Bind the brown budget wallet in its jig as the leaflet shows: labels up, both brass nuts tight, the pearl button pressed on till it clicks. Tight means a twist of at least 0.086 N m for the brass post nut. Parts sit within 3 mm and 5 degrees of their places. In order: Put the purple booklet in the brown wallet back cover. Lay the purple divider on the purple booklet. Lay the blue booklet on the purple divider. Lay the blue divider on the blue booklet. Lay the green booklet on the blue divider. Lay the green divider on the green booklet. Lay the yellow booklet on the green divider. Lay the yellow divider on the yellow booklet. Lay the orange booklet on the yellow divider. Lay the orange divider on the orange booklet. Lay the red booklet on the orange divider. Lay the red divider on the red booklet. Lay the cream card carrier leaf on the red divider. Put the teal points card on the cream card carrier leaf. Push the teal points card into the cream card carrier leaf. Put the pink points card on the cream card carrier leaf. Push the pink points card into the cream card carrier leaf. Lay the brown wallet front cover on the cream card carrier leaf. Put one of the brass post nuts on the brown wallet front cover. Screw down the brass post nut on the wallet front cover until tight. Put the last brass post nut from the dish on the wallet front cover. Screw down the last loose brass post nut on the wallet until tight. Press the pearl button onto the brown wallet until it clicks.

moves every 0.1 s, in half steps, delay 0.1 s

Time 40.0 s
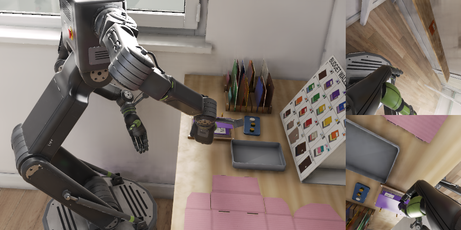C530 R545687554523525594483596478000t516541624i517553626m506546562r490543556l478542551e485603486 L478748621503507400445417492096t515512623i521394624m504394625r487393622l472396602e398684663

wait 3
R502498506
hold
R502498506
hold
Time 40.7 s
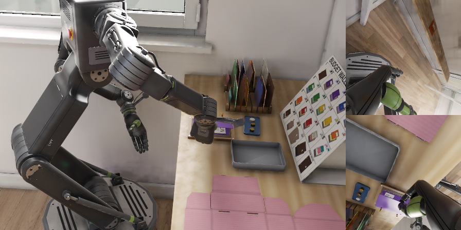C530 R545687554522525594483596478000t516541624i517553626m506546562r490543556l478542551e486603486 L478748621503507400445417492096t515512623i521394624m504394625r487393622l472396602e398684663

hold
R500498511
R500498522
R500496532499500498500
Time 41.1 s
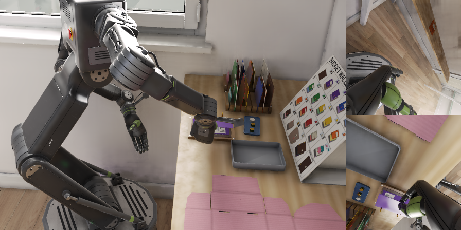C530 R545687555522525594483596478000t516541624i517553626m506546562r490543556l478542551e486603486 L478748621503507400445417492096t515512623i521394624m504394625r487393622l472396602e398684663

R499496539497498497500
R497496542
R499498541497500499500
R501498534497500499500
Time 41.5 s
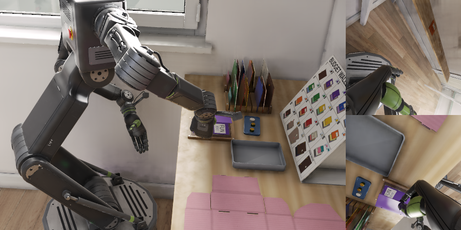C530 R545686563522526594485596476000t516541624i517553626m506546562r490543556l478542551e489604487 L478748621503507400445417492096t515512623i521394624m504394625r487393622l472396602e398684663

R500498526
R500500515
R500504506
R500506500
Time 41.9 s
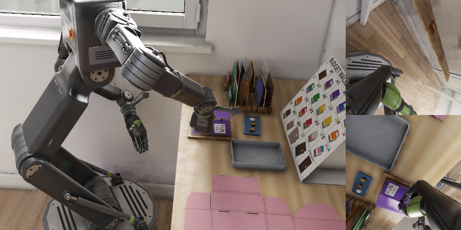C530 R545686568522527594485596476000t516541624i517553626m506546562r490543556l478542551e493605488 L478748621503507400445417492096t515512623i521394624m504394625r487393622l472396602e398684663

R500506500
R501506502
R501506502
R500508504
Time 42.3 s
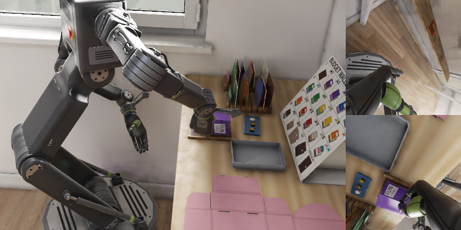C530 R545688568522527594485596476000t516541624i517553626m506546562r490543556l478542551e493605488 L478748621503507400445417492096t515512623i521394624m504394625r487393622l472396602e398684663

R500508504
R500506504
R500504504
R501504504
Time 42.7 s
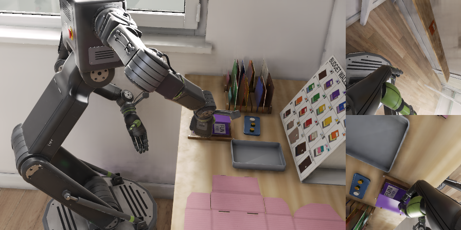C530 R545690568522527594485596476000t516541624i517553626m506546562r490543556l478542551e495606489 L478748621503507400445417492096t515512623i521394624m504394625r487393622l472396602e398684663

R501502502
hold
hold
R501506502
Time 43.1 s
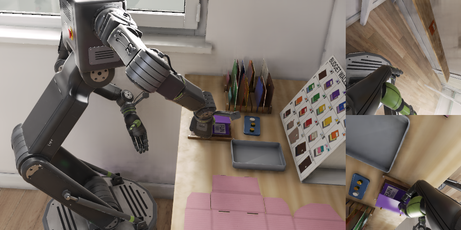C530 R545690568522527594485596476000t516541624i517553626m506546562r490543556l478542551e495606489 L478748621503507400445417492096t515512623i521394624m504394625r487393622l472396602e398684663

R501514502
R501520502497500499500
R499522503
R499520503
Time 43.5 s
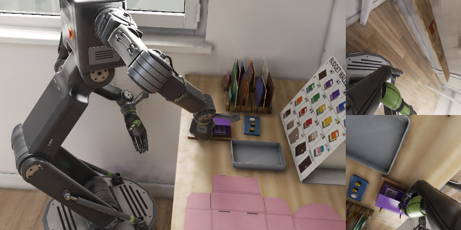C530 R545694568522528593486596475000t516541624i517553626m506546562r490543556l478542551e497607490 L478748621503507400445417492096t515512623i521394624m504394625r487393622l472396602e398684663

R501516502
R501508502
hold
hold
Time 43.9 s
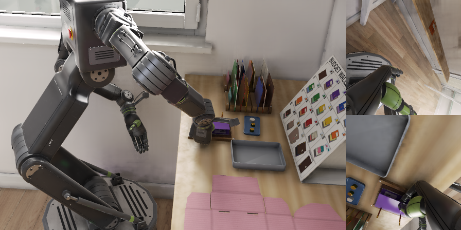C530 R545697568522528593486596475000t516541624i517553626m506546562r490543556l478542551e499608490 L478748621503507400445417492096t515512623i521394624m504394625r487393622l472396602e398684663

R499498503494500500500t502505498i501494498
R498498501487500501500t499500500i500499500
R499496498477500503500t500498500i500502500
R500494494468500502500t500497500i500503500
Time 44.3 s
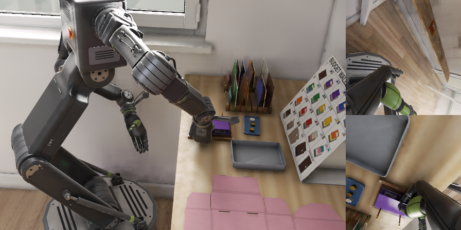C530 R544697568522534591485594468000t515540624i516554626m506546562r490543556l478542551e499608490 L478748621503507400445417492096t515512623i521394624m504394625r487393622l472396602e398684663

R500492489464500502500
R501488487462500502500
R504478488463498500500t501500500
R503464490466494496500t500501500
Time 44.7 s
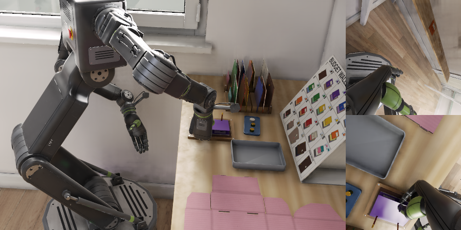C530 R544696565520557579484582445000t515538624i517556626m506546562r490543556l478542551e500608491 L478748621503507400445417492096t515512623i521394624m504394625r487393622l472396602e398684663

R505446502473486492500t500499500i500501499m500499505r500499502l501498502
R511432517478478489500i499501500m500498507r500498506l500499503
R517426536482470488500m500499504r500499504l501498505
R523428551484468487500m500499505l500499503
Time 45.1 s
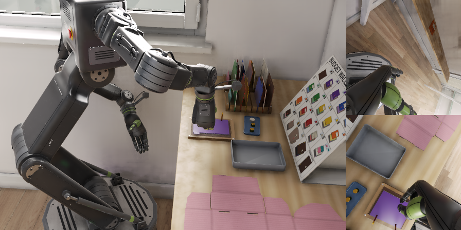C530 R546686564517569570495571430000t516537624i517557625m507544567r490542559l478541553e500607491 L478748621503507400445417492096t515512623i521394624m504394625r487393622l472396602e398684663

R527438562486468486500m500500505r500500502l500500502
R531446572486466486500m500500505l500500502
R533454577486466486500r500500502
R534460579486468486500m500500502r500500502e577514564
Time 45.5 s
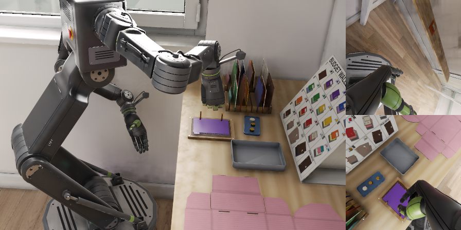C530 R552672579507577564523561424000t516537624i516557626m507544573r490541562l478540557e516613501 L478748621503507400445417492096t515512623i521394624m504394625r487393622l472396602e398684663

R534468583486468486500r500500502l501500502e577508574
R534472585486468486500r500500502e573504579
R534478585486468486500e564502580
R534482585485468484500r500499501l500499501
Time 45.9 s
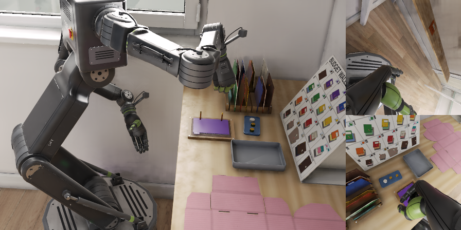C530 R559666594501582557544551426000t516537624i516557626m507544574r490541565l479540559e528614513 L478748621503507400446416492096t515512623i521394624m504394625r487393622l472396602e397684663

R534486585485468484500
R535488587486466486500r500499501
R534490585486468486500
R532494586487468484500
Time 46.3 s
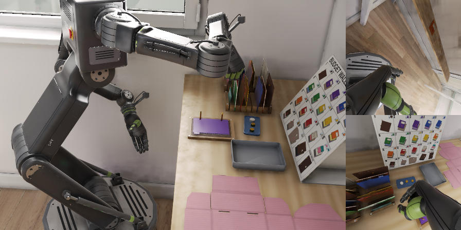C530 R568663614496589545568536436000t516537624i516557626m507544575r490540566l478539560e541613536 L478748622503507400446416492096t515512623i521394624m504394625r487393622l472396602e397684663

R532496586487468484500
R534500585486468486500
R534504585486468486500
R532506586487468484500
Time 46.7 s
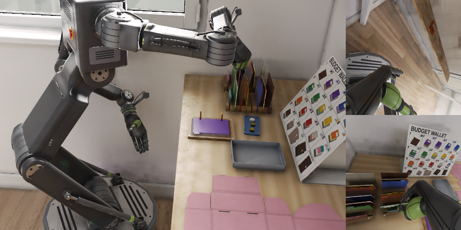C530 R575664632495594534585522452000t516537624i516557626m507544575r490540566l478539560e546613555 L478748622503507400446416492096t515512623i521394624m504394625r487393622l472396602e397684663

R532508584487468484500
R532514584488468486500
R531520578488468486500
R526522569488472487500
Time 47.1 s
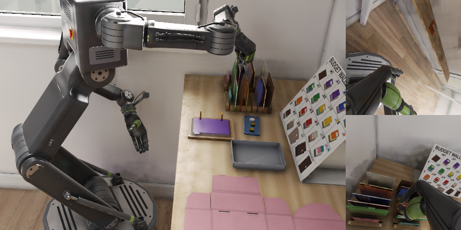C530 R583667650498597523596508473000t516537624i516557626m507544575r490540566l478539560e546613572 L478748622503507400446416492096t515512623i521394624m504394625r487393622l472396602e397684663

R519518553492480490500
R512514534497486493500
R505508513498492494500
hold
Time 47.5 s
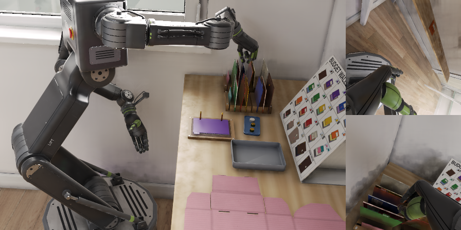C530 R587671660502599517599501487000t516537624i516557626m507544575r490540566l478539560e544614581 L478748622503507400446416493096t515512623i521394624m504394625r487393622l472396602e397684663

R499498498502500499500
hold
hold
hold
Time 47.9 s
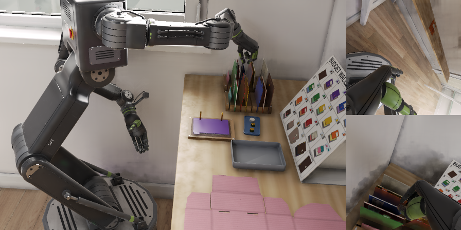C530 R588671660502599517599500487000t516537624i516557626m507544575r490540566l478539560e544614580 L478748622503507400446416493096t515512623i521394624m504394625r487393622l472396602e397684663

hold
hold
R497496497
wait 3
R497508499
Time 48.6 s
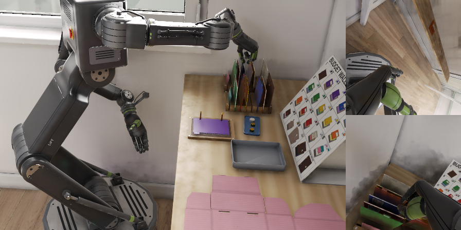C530 R587671660502598517599500487000t516537624i516557626m507544575r490540566l478539560e545614580 L478748622503507400446416493096t515512623i521394624m504394625r487393622l472396602e397684663

R496516501
R496522506
R497522510
R498518516
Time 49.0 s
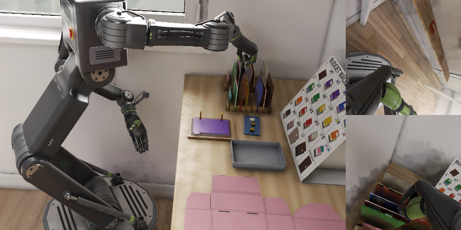C530 R587675661502598517599500487000t516537624i516557626m507544575r490540566l478539560e544615581 L478748622503507400446416492096t515512623i521394624m504394625r487393622l472396602e397684663

R497510520
R498504522
R500504522
R500508515
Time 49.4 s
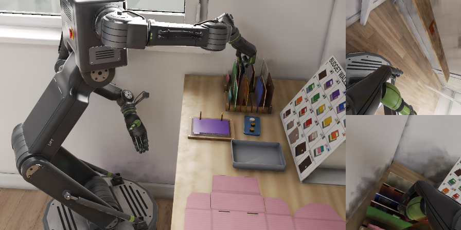C530 R587677665502599517599500487000t516537624i516557626m507544575r490540566l478539560e543617586 L478748622503507400446416493096t515512623i521394624m504394625r487393622l472396602e397684663

R499510509
R499508503
R500506500
R499504498
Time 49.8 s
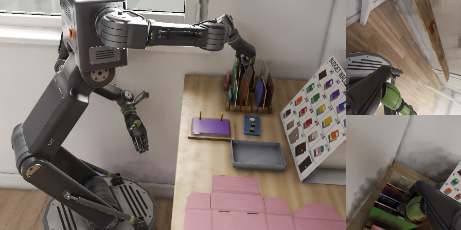C530 R587679667502599517599500487000t516537624i516557626m507544575r490540566l478539560e542618589 L478748622503507400446416493096t515512623i521394624m504394625r487393622l472396602e397684663

hold
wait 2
Rt500503501i501494500
hold
Rt500504500i501494499
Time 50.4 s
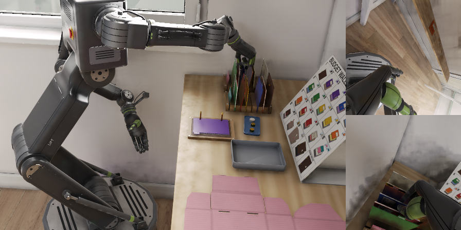C530 R587680667502599517599500487000t515538624i516555626m507544575r490540566l478539560e542619589 L478748622503507400446416493096t515512623i521394624m504394625r487393622l472396602e397684663

Rt500502499
Rt500507497i501492497m500500498r500500499l501501499
Rt501512495i502487495m500500497r500500497l501500497
Rt501514495i502487495m500500497
Rm500500497r500500497l501500497
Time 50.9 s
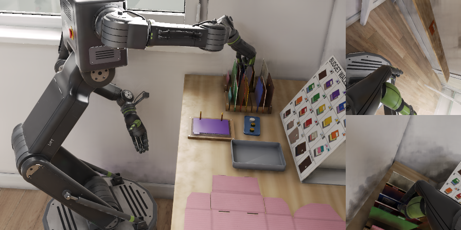C530 R587680667502599517599500487000t515539624i516552626m507544572r490540564l479539558e542619589 L478748622503507400446416493096t515512623i521394624m504394625r487393622l472396602e397684663

R497494499m500500497r500500497l501501497
R497486499m500500497
R499474498m500500497r500500497l500500498
R499460498m500500497r500501497l500500498
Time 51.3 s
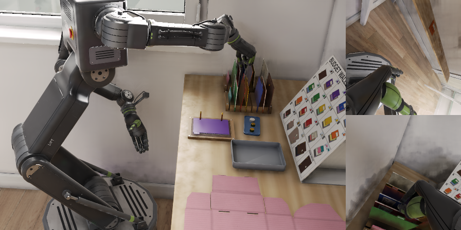C530 R587678667502598517599500487000t515539624i516552626m507544569r490540561l479540555e542618589 L478748622503507400446416493096t515512623i521394624m504394625r487393622l472396602e397684663

R497442499
R497422499m500500497r500501497l500501498
R495414493501502502500
R493414481500504504500
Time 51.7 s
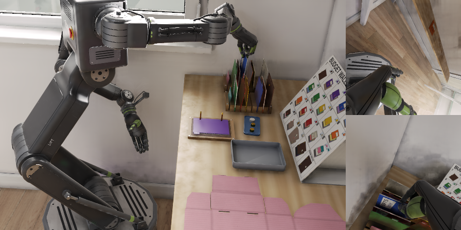C530 R587663667502598518599500486000t515540624i516552626m507544565r490541557l479540552e543610587 L478748622503507400446416493096t515512623i521394624m504394625r487393622l472396602e397684663

R488424464499510509500m500501498r500501499l500501499
R481438447502516514500
R478458435503522518500
R477472432503526523500r499501499
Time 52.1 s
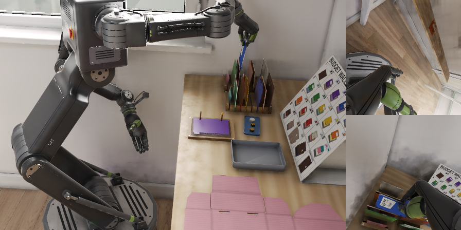C530 R584650659496598518597508478000t515540624i516552626m507545563r490542556l478541551e544604581 L478748622503507400446416493096t515512623i521394624m504394625r487393622l472396602e397684663

R475482428504528526500
R475490426506530526500
R476494424508530525500
R474496424508528525500
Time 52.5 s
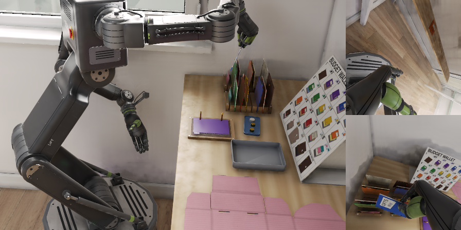C530 R579647643484596525587525459000t515540624i516552626m507545563r490542556l478541551e546602569 L478748622503507400446416493096t515512623i521394624m504394625r487393622l472396602e397684663

R473500422510528524500
R474502424512528523500
R474504424512530523500
R473506422513530523500
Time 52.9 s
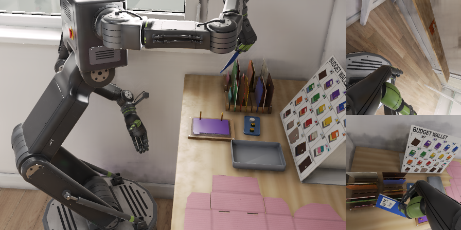C530 R573647627475589537571543445000t515540624i516553626m507545563r490542556l478541551e546605554 L478748622503507400446416492096t515512623i521394624m504394625r487393622l472396602e397684663

R471508423515530520500
R471510423515528520500
R472510425516528519500
R473512427518528519500t502513496r500501500
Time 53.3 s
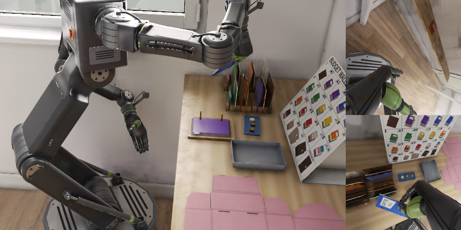C530 R566649609472579555547561437000t515540624i516553626m507545563r490542556l478541551e539610530 L478748622503507400446416492096t515512623i521394624m504394625r487393622l472396602e397684663

R471514428517528517500
R471516428517528517500
R471518428519528516500
R471520428520528513500
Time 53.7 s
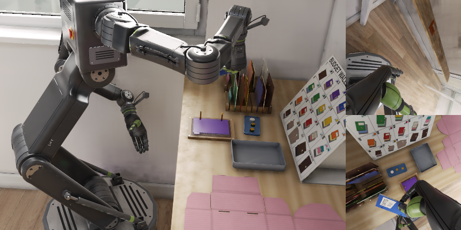C530 R561652596476568569528573438000t515540624i516553626m507545563r490543556l478541551e531612516 L478748621503507400446416492096t515512623i521394624m504394625r487393622l472396602e397684663

R471522428522528511500
R470524430523528510500
R471528432523528510500
R473532433523528508500
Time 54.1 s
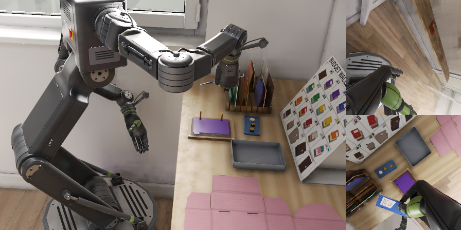C530 R555657581488554584509584447000t515540624i516553626m507545563r490543556l478541551e512610498 L478748621503507400445417492096t515512623i521394624m504394625r487393622l472396602e397684663

R474536435523528508500
R473540438525528507500
R474544440524528506500e420474474
R475550443522528502500t503512495
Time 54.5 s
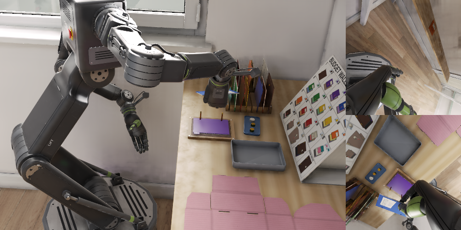C530 R550665567504537593495593463000t515540624i516553626m507545563r490543556l478541551e493603488 L478748621503507400445417492096t515512623i521394624m504394625r487393622l472396602e397684663

R480556450520524501500
R481566454516518502500
R486568465511512500500
R490562476504508500500
